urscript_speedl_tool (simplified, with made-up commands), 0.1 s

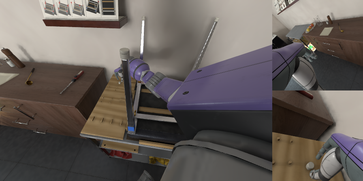R -140 485 616, 0 100 0, -77 0 63, 19, tips 15 23 125, 15 70 126, 6 44 74, -10 40 66. L -520 -59 -177, 0 100 0, 77 0 -64, 96, tips 15 12 123, 21 -106 124, 4 -106 125, -13 -107 122. Base. Head -50 45. Camera 533, 0 71 71, 100 0 0

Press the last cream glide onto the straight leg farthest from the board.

right: speedl(in_tool([0.002, 0.003, 0.058, 0.00, 0.00, 0.00]), a=5)
right: rq_move(204)
right: set_thumb([0.000, 0.000, 0.000])
right: set_index([0.000, 0.000, 0.000])
right: set_middle([0.000, 0.000, 0.000])
right: set_ring([0.000, 0.000, 0.000])
left: speedl(in_tool([0.000, 0.000, 0.000, 0.00, 0.00, 0.00]), a=5)
left: rq_move(0)
left: set_thumb([0.000, 0.000, 0.000])
left: set_index([0.000, 0.000, 0.000])
left: set_middle([0.000, 0.000, 0.000])
left: set_ring([0.000, 0.000, 0.000])
set_base([0.000, 0.000, 0.00])
set_head([0.00, 0.00])
